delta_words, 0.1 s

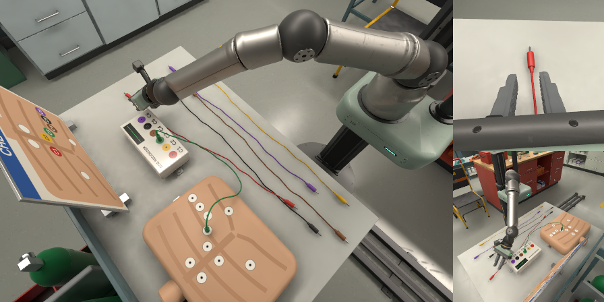R -289 685 556, -63 64 44, 59 4 80, 27. Camera 741, 2 89 45, 100 -2 0

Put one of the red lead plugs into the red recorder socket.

R left 6 down 5 away 7 tipaway 2 ccw 1 tipright 1
